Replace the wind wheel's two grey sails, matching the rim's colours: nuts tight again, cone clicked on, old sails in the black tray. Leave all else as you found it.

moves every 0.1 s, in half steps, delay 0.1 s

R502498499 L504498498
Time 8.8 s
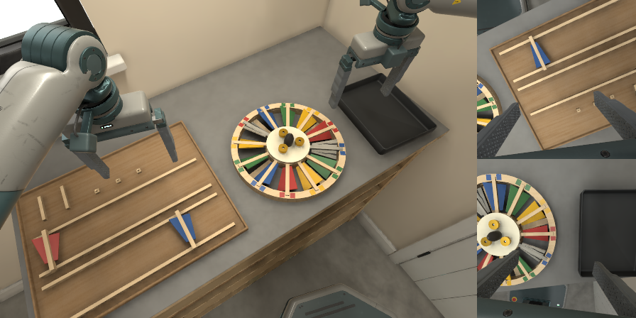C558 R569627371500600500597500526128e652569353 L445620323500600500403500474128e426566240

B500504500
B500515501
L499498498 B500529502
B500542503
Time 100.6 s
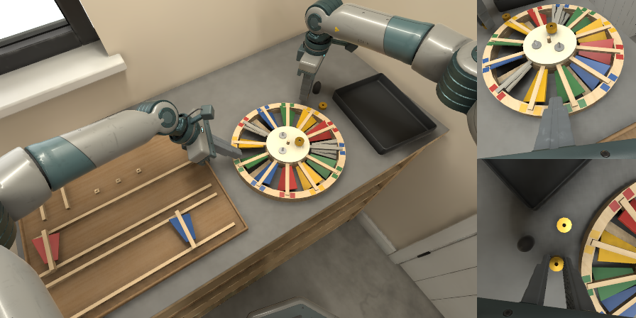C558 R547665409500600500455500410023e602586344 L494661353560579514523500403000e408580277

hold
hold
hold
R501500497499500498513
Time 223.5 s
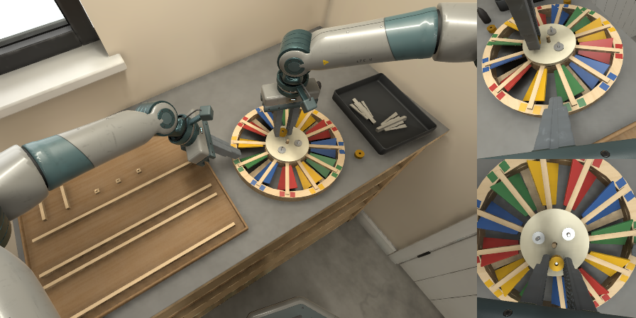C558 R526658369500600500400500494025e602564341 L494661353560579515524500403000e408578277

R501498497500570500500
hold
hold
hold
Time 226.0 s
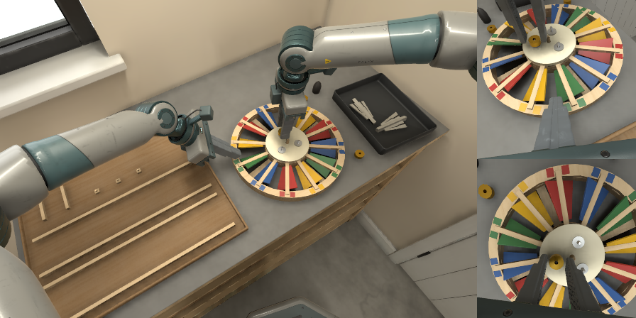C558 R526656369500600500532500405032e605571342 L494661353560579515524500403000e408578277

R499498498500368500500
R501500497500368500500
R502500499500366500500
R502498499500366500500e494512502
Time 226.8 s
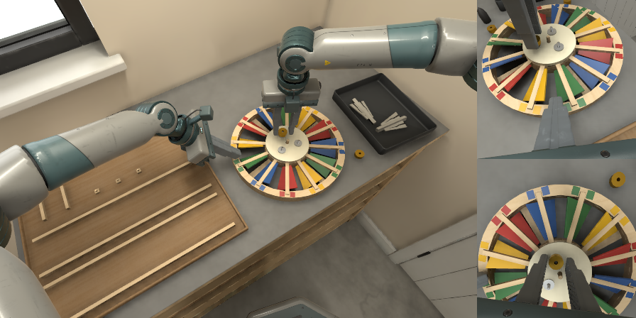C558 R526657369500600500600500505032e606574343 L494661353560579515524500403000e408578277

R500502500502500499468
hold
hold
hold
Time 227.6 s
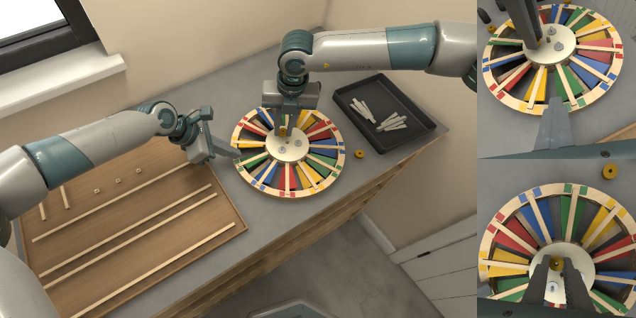C558 R526658369500600500596500474023e606575343 L494661353560578515524500403000e408578277

R501498497500632500500e491490499
R501498497500634500500
R501498497500634500500
R501498497500634500500e493490499
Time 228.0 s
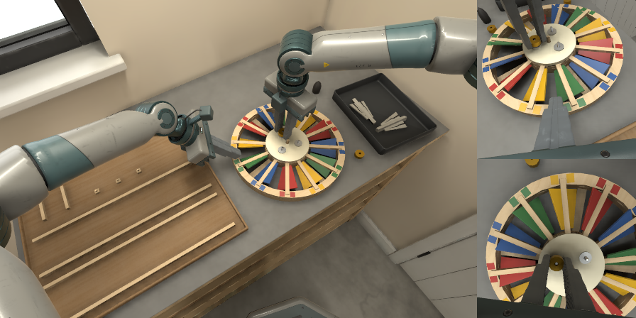C558 R526658369500600500548500412023e605572343 L494661353560578515524500403000e408578277

R501498497500634500500
R501498497500634500500
R501498497500636500500e490484498
R501498497500636500500
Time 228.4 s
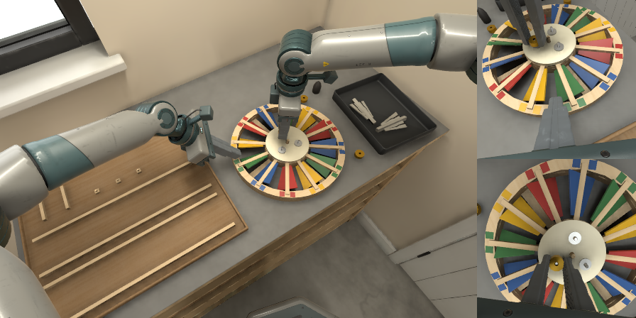C558 R526658369500600500479500402023e604571342 L494661353560578515524500403000e408578277

R501498497500636500500
R501498497500636500500
R501498497500636500500e488482497
R502498499500638500500
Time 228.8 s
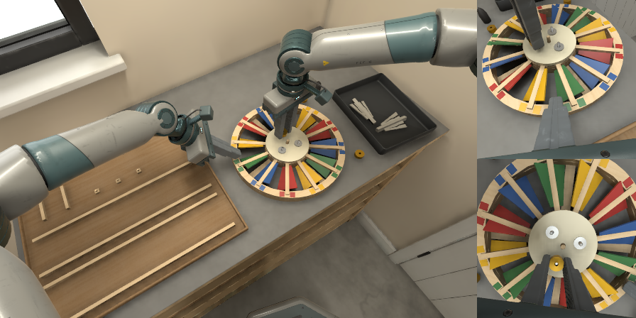C558 R526658369500600500410500456025e603567342 L494661353560579515524500403000e408578277

R500498500502638499500
R500498500502638499500
R502498499502612499500
R501498497500568500500
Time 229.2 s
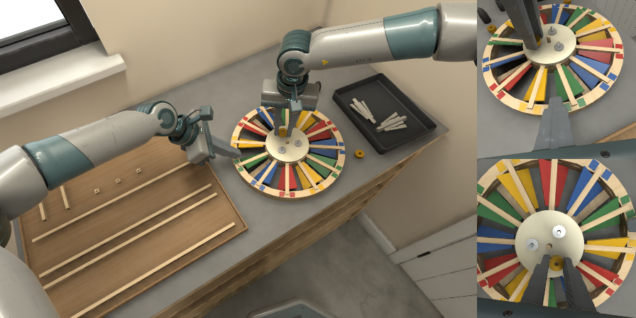C558 R526658369500600500405500532025e602563341 L494661353560579515524500403000e408578277

hold
R502498499500510500500
hold
hold
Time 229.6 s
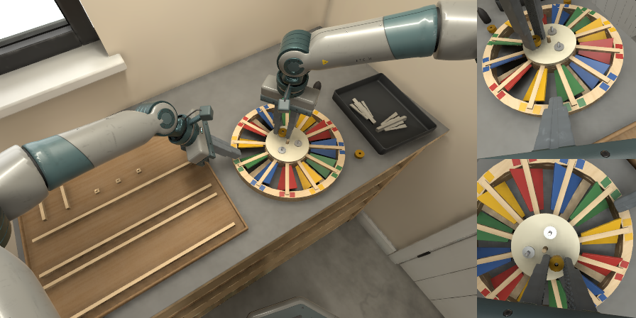C558 R526658369500600500410500544025e601563341 L494661353560579515524500403000e408578277

R502498499500504500510
R502498499500502500507
hold
hold
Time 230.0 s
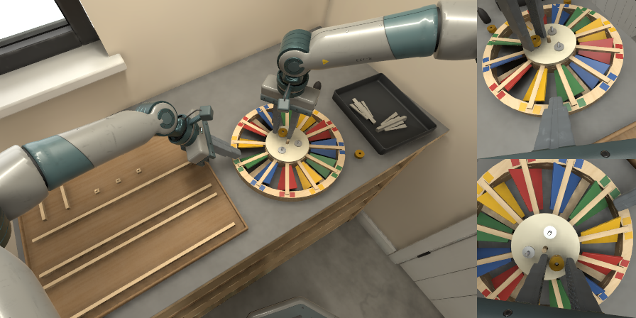C558 R526658369500600500411500545032e601563341 L494661353560579515524500403000e408578277

R500488500
R501470502500498500500
R508458514500476500500
R521464534500440500500
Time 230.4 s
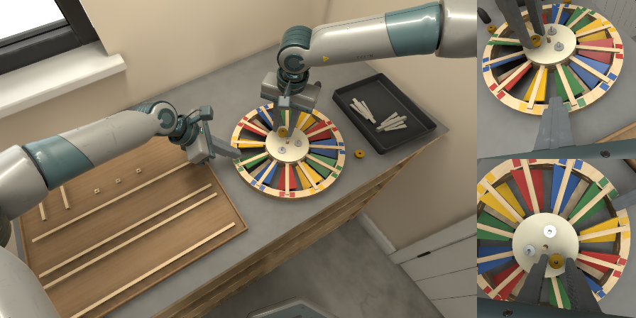C558 R526655369500600500410500544032e602562341 L494661353560579515524500403000e408578277

R533478556500408500500e523538508
R538490568500390500500e528578514
R542498571500386500508e526594515
R544500571500386500500e516574511
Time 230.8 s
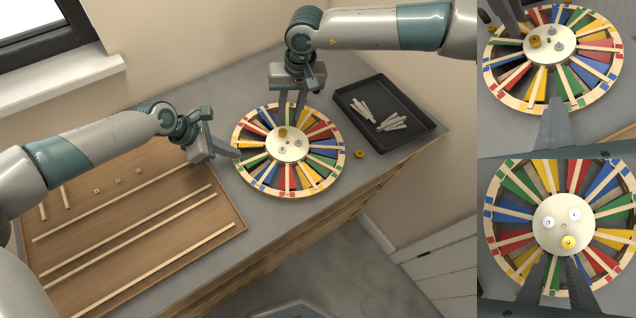C558 R532651381500600500402500482037e607571342 L494661353560579515524500403000e408578277

R541500569500388500500
R540498568502388499500
R537498567503390501500
R537498565500390500500
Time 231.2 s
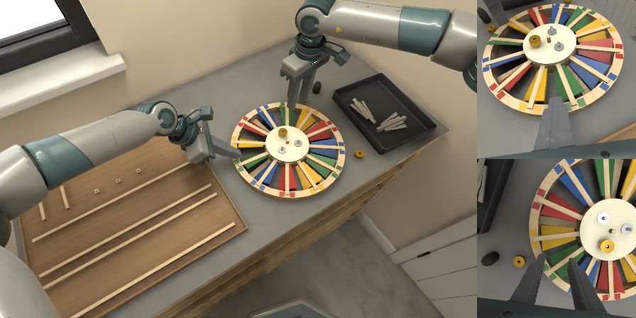C558 R538651392500600500429500430040e608576343 L494661353560579515524500403000e408578277

R537498567500392500500
R535500566502394499500
R536506563503396501500
R530518550502416499500
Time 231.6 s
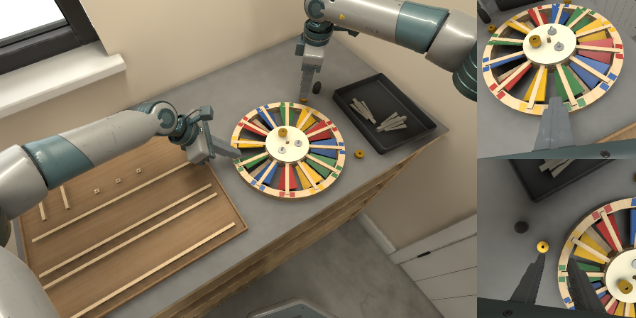C558 R544651404500600500486500401040e605579343 L494661353560579515524500403000e408578277

R520528531502444499500
R508528514
R503518503500490500500
hold
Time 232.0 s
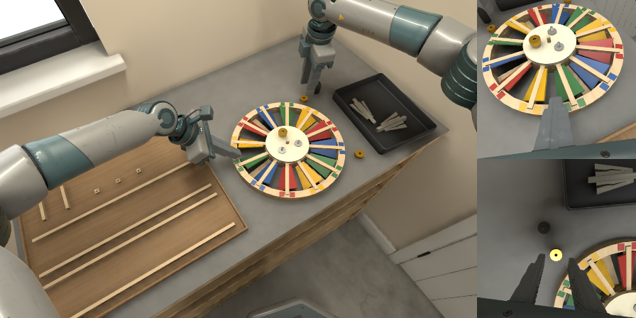C558 R547656409500600500518500402040e602583344 L494661353560579515524500403000e408578277

hold
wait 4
R500498496
hold
hold
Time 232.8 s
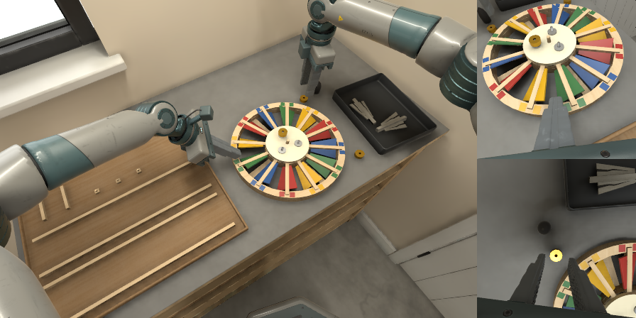C558 R547656409500600500519500402040e602583344 L494661353560579515524500403000e408578277

hold
R500514500500500500497
R500530500
R499546498
R499548498
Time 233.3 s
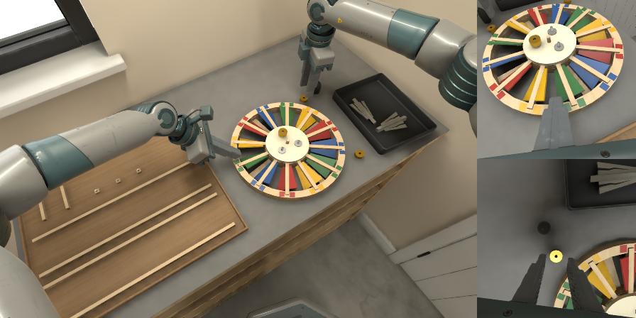C558 R547659409500600500519500402037e602585344 L494661353560579515524500403000e408578277

R499542498
R501532497
R501520497
hold
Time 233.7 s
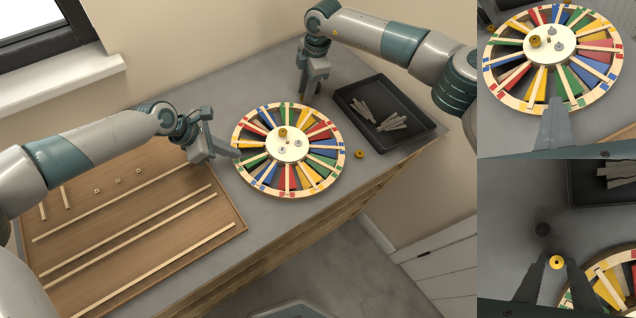C558 R547666409500600500519499402037e601589344 L494661353560579515524500403000e408578277

hold
hold
R498498496502500499463
hold
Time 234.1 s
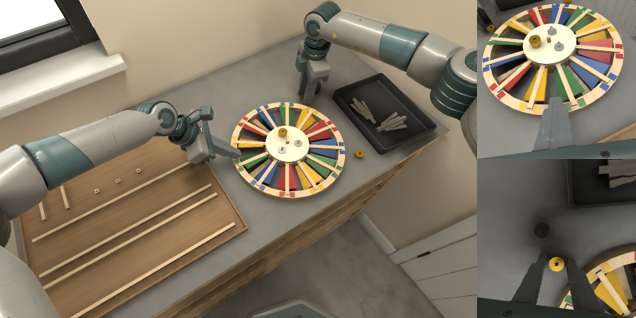C558 R547668409500600500519500402037e601590344 L494661353560579515524500403000e408578277

hold
hold
R501494497
R501476497
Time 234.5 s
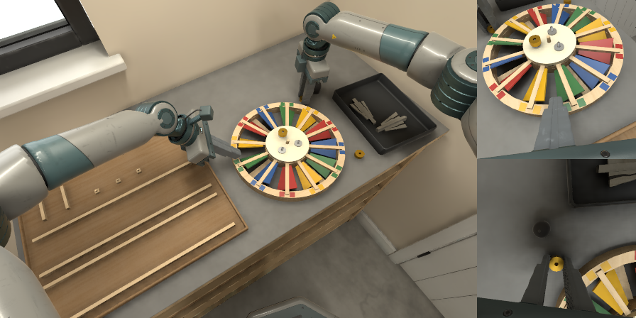C558 R547668409501600500519500402023e601589344 L494661353560579515524500403000e408578277

R501454497
R501434497
R499426492499492503500
R489428470498466501500
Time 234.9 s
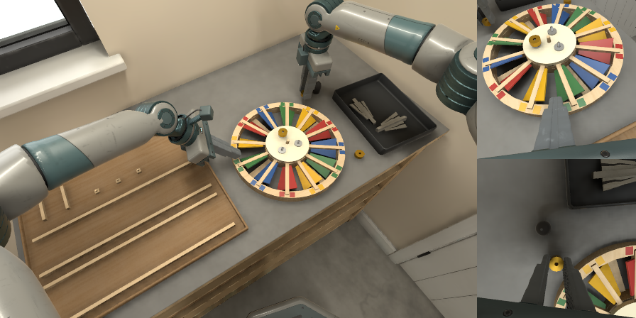C558 R547660409500600501519500402023e602586344 L494661353560579515524500403000e408578277

R478438444500436500500
R468458420500406500500
R461478406500388500500e529480496
R458492398497378499500
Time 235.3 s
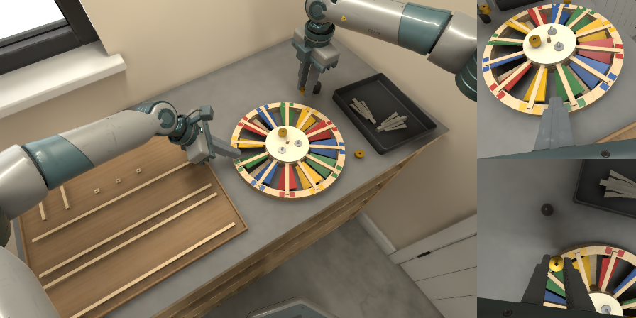C558 R543650399500600501557501418023e607580343 L494661353560579515524500403000e408578277

R457498395497374499500
R457500395497374499500
R457500395498374501500
R455500395497374499500
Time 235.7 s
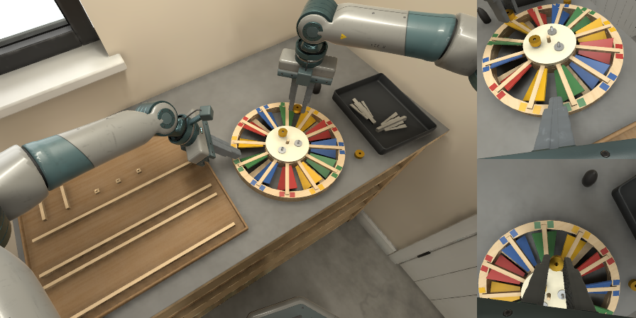C558 R535650382500600501598500480023e611578343 L494661353560579515524500403000e408578277

R455500395497376499500
R458500403497384499500
R465500413498396501500e481498502
R472498431498418501500e486502502
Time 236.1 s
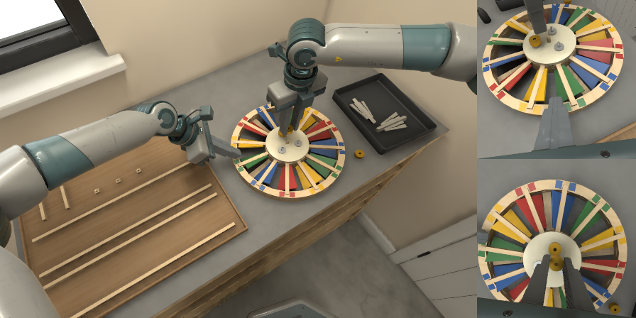C558 R527650362500600500582500558023e610578343 L494661353560579515524500403000e408578277

R480498450500442500500e487500501
R490498472500468500500
R496500486500486500500
hold
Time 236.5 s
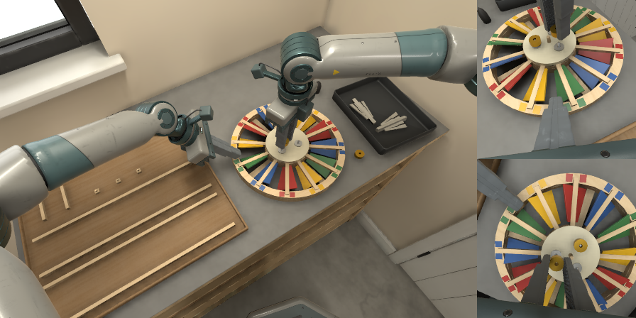C558 R525650356500600501564499577023e609578343 L494661353560579515524500403000e408578277

hold
R500512500
R500524500
R500530500
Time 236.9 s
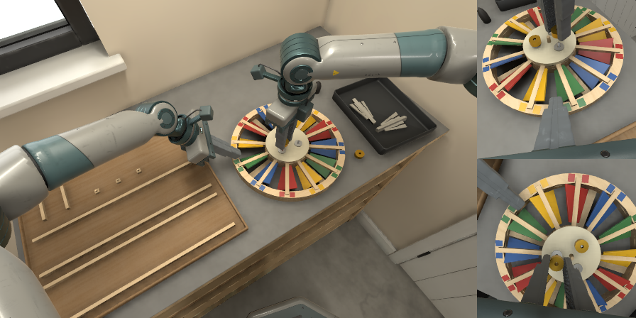C558 R524651356500600500563500577023e609578343 L494661353560579515524500403000e408578277

R500524500
R502520499
R502516499
R501512497
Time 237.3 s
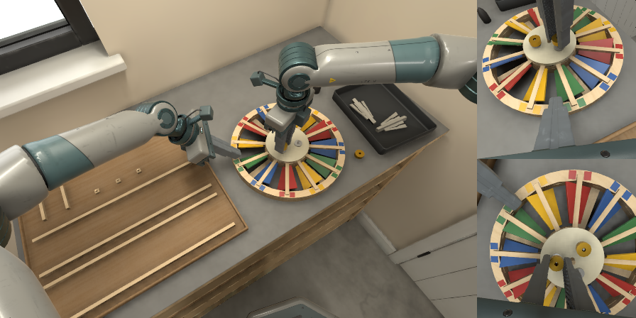C558 R524656356500600500563500577023e608581343 L494661353560579515524500403000e408578277

R501504497500508500500
R499500498500546500500
R499500498500592500500
R499500498500624500500
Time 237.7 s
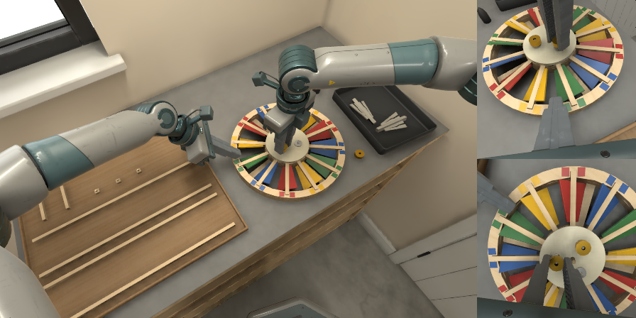C558 R524657356500600500580500560023e608582343 L494661353560579515524500403000e408578277

R499500498501636502500e500496500
R499500498501638502500
R501500497501638502500
R501500497500638500500
